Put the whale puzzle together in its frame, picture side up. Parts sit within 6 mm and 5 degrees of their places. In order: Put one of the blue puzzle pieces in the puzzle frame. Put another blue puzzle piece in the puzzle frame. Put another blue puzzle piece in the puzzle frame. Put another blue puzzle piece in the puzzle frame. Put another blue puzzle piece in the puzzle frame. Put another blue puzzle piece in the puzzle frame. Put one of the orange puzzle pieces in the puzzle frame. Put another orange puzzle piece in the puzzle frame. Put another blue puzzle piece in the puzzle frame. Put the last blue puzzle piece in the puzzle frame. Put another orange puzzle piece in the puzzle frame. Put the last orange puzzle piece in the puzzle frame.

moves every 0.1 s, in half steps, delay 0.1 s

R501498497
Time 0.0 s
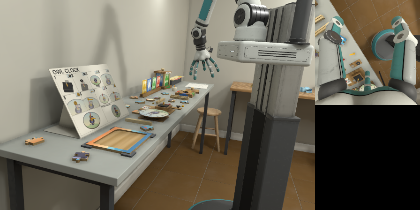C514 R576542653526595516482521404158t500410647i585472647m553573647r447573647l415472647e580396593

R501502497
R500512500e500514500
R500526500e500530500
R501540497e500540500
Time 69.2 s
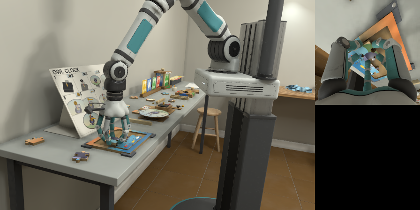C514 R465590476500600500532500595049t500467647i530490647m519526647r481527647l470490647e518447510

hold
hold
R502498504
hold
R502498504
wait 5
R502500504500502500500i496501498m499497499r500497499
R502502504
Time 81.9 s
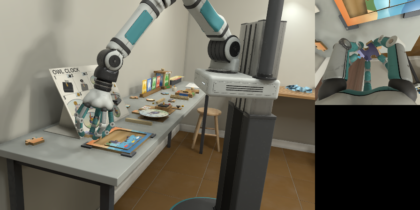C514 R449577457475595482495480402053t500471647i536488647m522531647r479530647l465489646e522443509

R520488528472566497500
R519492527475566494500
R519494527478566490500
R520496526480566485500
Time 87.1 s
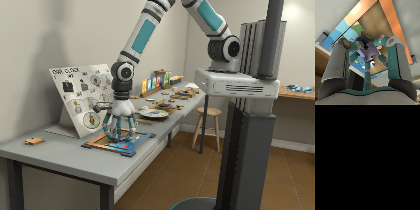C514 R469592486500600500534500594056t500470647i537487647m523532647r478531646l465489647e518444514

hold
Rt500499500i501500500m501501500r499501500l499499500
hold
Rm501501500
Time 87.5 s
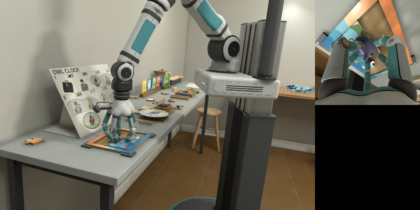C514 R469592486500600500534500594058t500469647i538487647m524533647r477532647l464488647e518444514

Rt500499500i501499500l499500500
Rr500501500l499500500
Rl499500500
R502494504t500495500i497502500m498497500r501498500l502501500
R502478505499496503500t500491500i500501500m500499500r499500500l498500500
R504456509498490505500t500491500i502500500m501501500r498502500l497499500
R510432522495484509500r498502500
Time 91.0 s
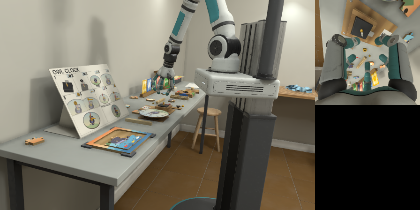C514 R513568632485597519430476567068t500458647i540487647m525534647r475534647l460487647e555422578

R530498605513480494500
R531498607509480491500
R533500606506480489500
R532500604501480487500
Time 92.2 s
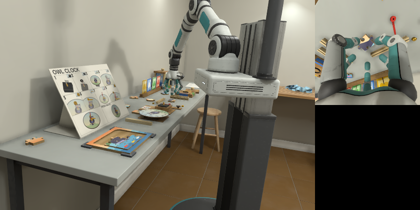C514 R530585690500600500403500525068t500458647i540487647m525534647r475534647l460487647e553453618

R502530504500488500500
R502518499501494502500
R501510497
R499504498
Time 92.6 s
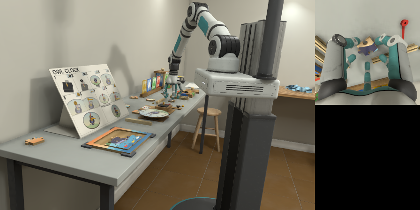C514 R530590690500600499402500520068t500458647i540487647m525534647r475534647l460487647e553457620

R499500498
hold
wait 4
R500500496
hold
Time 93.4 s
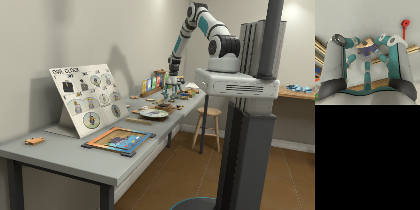C514 R530591690500600500402500520068t500458647i540487647m525534647r475534647l460487647e553457620

hold
hold
R502504495
R505510491500502500500
R506514493
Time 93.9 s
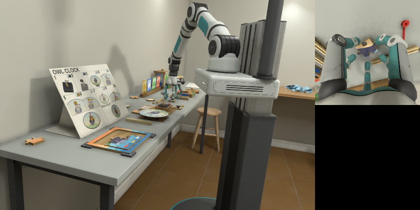C514 R530592689500600500402500520068t500458647i540487647m525534647r475534647l460487647e553457621

R503514497
R501512497
R501508497
hold
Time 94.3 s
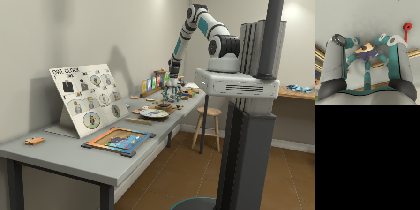C514 R531595689500600499402500521068t500458647i540487647m525534647r475534647l460487647e552459621

hold
hold
Rt500505500i496501500m497497500r502497500l503501500
Rt500506500i495502500m496495500r503496500l505502500
Rt500506500i495502500
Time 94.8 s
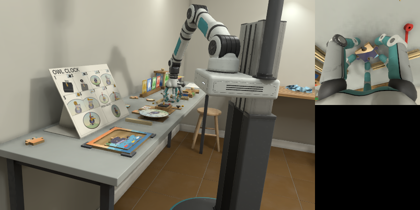C514 R531595689500600500402500521063t500462647i538488647m523532647r477532647l462487647e552459621

Rt500506500i495502500m497495500r503496500l502501500
Rt500506500i500501500m500499500r499500500l500500499
Rt500506500r499500500
R500500500t500506499m500500499
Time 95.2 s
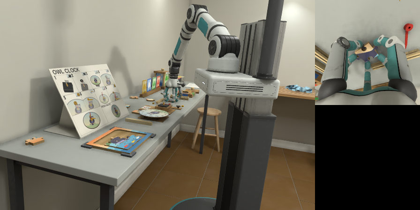C514 R531595689500600500402500521056t500470647i537488647m522530647r477532647l462487646e552459621

Rt500506499i500500499
Rt500506500l499500501
Rt500502499i495502499m498496499r502496499l502501500
Rm497495499
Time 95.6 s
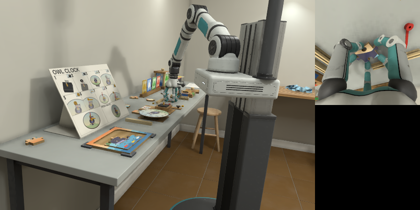C514 R531595689500600500402500521054t500473647i536488646m522531647r477532647l462487647e552459622

Rr503495498
Ri498501499m499496499r503497499
hold
hold
R500478496500492500500
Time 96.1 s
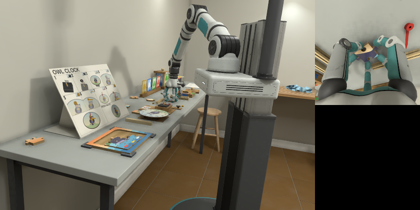C514 R531595689500600500402500521052t500472646i535488646m521530647r479531646l463487646e552459622

R499454492502480499500i498502499m499497499r500497499l501502499
R496428482504470500500
R492414468508464503500
R485410448515462504500
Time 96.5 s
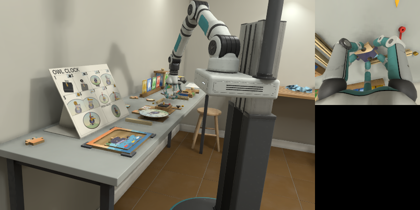C514 R530584687499600502400499504052t500472646i535488646m521530647r478531646l463487646e554448614

R480420428520462504500
R475444410522460505500
R472468399525460506500
R469484393522462505500
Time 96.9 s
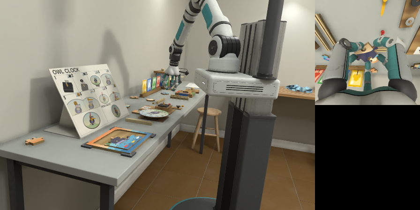C514 R525570671493598517403497474052t500472646i535488646m521530646r478531646l463487646e555430595

R469492393516462502500
R470498395508462499500
R470500395503462497500
R468500396498462495500
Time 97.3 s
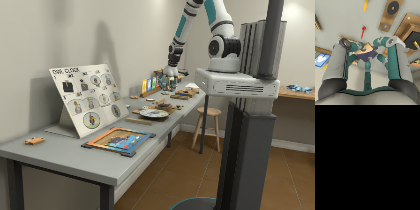C514 R517568645486596524417501445052t500472646i535488646m521530646r478531646l463487646e555423582

R468500396494462492500i498503500m500496499r500496500
R468502396492462493500
R468502396491460491500
R466502397491460491500
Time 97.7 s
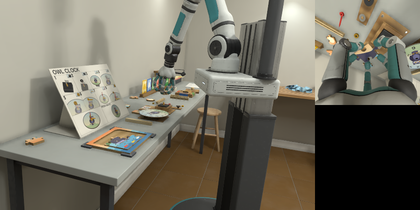C514 R511569625486598517433503425052t500472646i536489646m521530646r478531647l463487646e553420573

R466502397491462491500
R468502396491462489500
R466502397491460491500
R466502397492460493500
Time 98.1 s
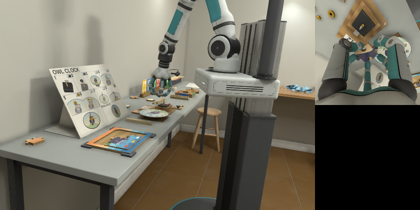C514 R503570600491599507462503408052t500472646i536489647m521530646r478531647l463487646e550419566

R468500396495462494500
R466498397496462495500
R466500397497460497500
R468500396498460501500
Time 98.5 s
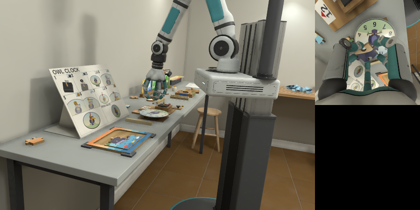C514 R497570580493600503487502401052t500472646i536489647m521530646r478531647l463487646e547419558

R468498396499462503500
R468496396500462504500
R468498396498460505500
R468498396497460508500
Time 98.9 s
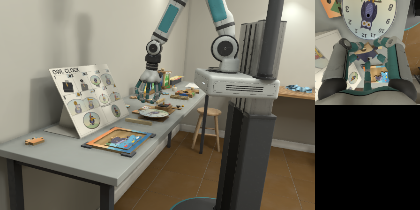C514 R490569557491600502516504401052t500472646i536489647m521530646r478531647l463487646e546419550

R468496396498462510500i497501499
R468496396499462512500
R466496397499462512500
R466496397499462507500
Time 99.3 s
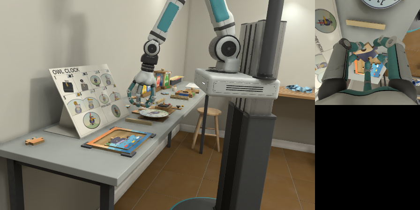C514 R483569534484599498544506410052t500472646i535488646m521530646r478531647l463487646e544420542

R466498395499462503500
R466510397500460496500
R467526403503460488500
R472546418508462483500
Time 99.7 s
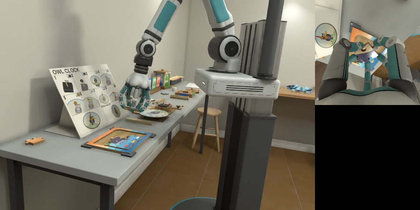C514 R476571512486599495568506427052t500472646i535488646m521530646r478531647l463487646e536425532

R478560437510462482500
R486562460507460486500
R492554477504462489500
R498542490500468496500
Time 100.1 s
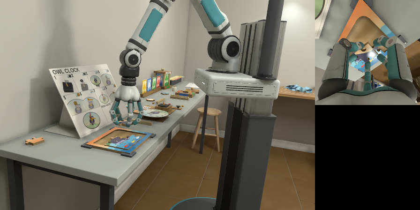C514 R472583499499600500587501451052t500472646i535488646m521530646r478531647l463487646e522436523

R501530497500476500500
R502518499498486501500
R500510500
hold
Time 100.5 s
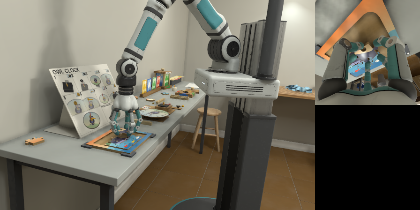C514 R472590498500600500594500465052t500472646i535488646m521530646r478531647l463487646e519440521

hold
hold
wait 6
R502500505
hold
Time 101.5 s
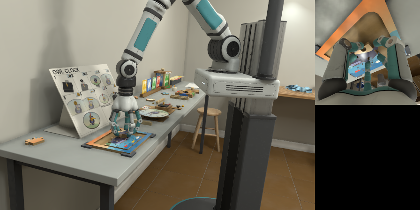C514 R472590498500600499593500464052t500472646i535488646m521530646r478531647l463487646e519440521

hold
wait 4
R503498501
R504500500500502500500
R504502500
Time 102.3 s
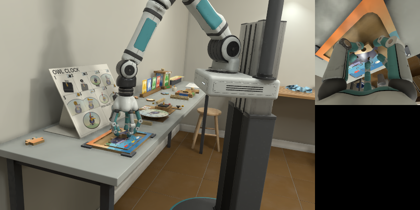C514 R472591499500600499593500464052t500472646i535488646m521530646r478531647l463487646e519440521

R503502503
R501502502
R501500502
hold
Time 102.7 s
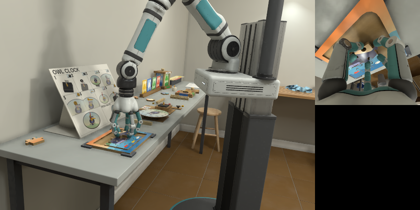C514 R472591499500600500593500464052t500472646i535488646m521530646r478531647l463487646e518440521

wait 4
Rt500499500i501500500m501501500r499501500l499500500
hold
hold
Rt500499500i501500500m501501500l499500500
Rr499500500
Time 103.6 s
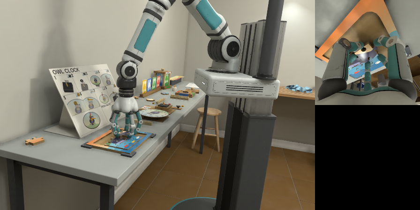C514 R472591499500600500593500464055t500471646i536488647m522531647r477532647l462487646e518440521

Rt500499500r499501500l499500500
Rt500499500i501500500m501501500l498500500
Ri501500500
Rt500499500i501500500r499501500l498500501
Rt500499500i501500500m501501500l498499501
Rt500499500i501500500
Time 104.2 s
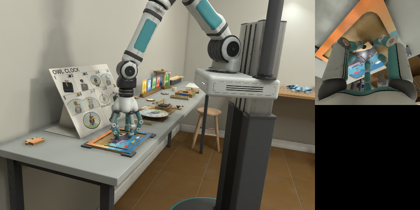C514 R472591499500600500593500464058t500467647i538487647m523532647r477532647l460487648e518440521

Rt500499500i501500500
Rm499499500r501498500l501501501
hold
Rt500499500l502501500
Rm500499500r501499500l502501500
Rl502501500
Rt500499500l502501500
Rl502501500
Rl502500500
Rt500499500l503500500
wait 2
R502484504500518500500t500491500l517506494
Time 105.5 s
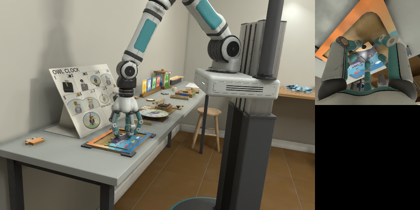C514 R472591499500600500593500464059t500466647i538487647m523531647r477532647l464488648e518440521

R502470505501538502500
R503454512497556503500t500493500l517506493
R504442518494568507500t500498500l516505492
R503436531492572512500l515505491
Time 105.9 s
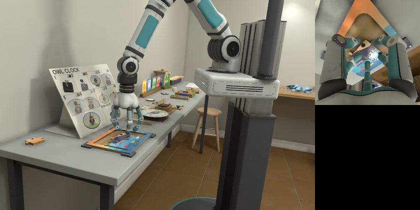C514 R472582501497600498572501431064t500457647i538487647m523531647r477532647l483495640e525434525

R506438543488572517500l515505490
R506444552484572518500l514504489
R506454561482572519500l513504488
R506468567482572515500l512504487
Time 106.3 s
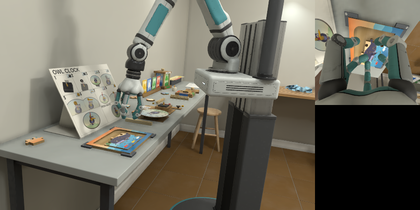C514 R473570511481598493526498403064t500457647i538487647m523531647r477532647l501500628e537424534

R507482569484572509500l511504487
R506492572486570504500l510503486
R504498573486570502500l509503486
R504498573487570499500l508503485
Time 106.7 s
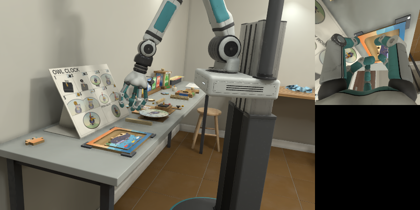C514 R473568524474596494480488403064t500457647i538487647m523531647r477532647l512504614e542421541

R505498574486570498500l507502485
R505498574486570498500l505502487
R505500574486570498500l503501491
R504500573487570499500
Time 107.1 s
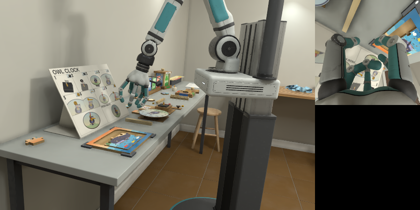C514 R474568540473596497434479428064t500457647i538487647m523531647r477532647l519506597e543420546

R504498573487572499500l500500497
R504498573487570499500
R505498574487570501500
R507500574486570502500
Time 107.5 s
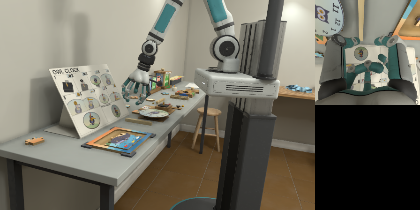C514 R475568555473596502407474475064t500457647i538487647m523531647r477532647l520507593e543420551

R506500572486570502500
R504498573486570502500
R504498573487572501500
R505500574487572501500
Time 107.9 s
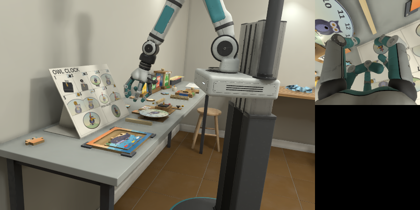C514 R476568571473596505408473528064t500457647i538487647m523531647r477532647l520507593e543420556

R504500573487570501500
R504506573486570498500
R505516570484572494500
R504528566483572488500
